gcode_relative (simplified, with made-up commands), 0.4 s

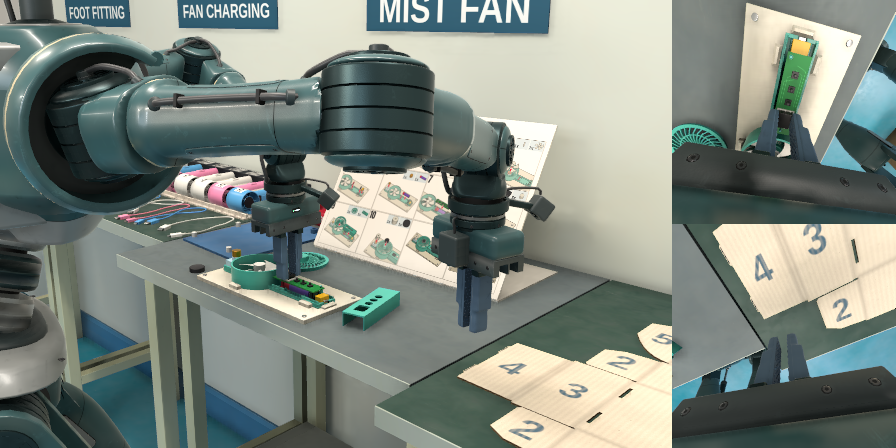R 438 -340 98, 0 0 -100, 3 -100 0, 10. L 386 67 46, 1 0 -100, -97 -26 -1, 16. Base. Camera -109 -980 452, 47 84 -27, 87 -49 0

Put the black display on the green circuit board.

T2 G91 G1 X0.3 Y-1.5 Z7.3 A0.2 B0.1 C0.0 S9.5
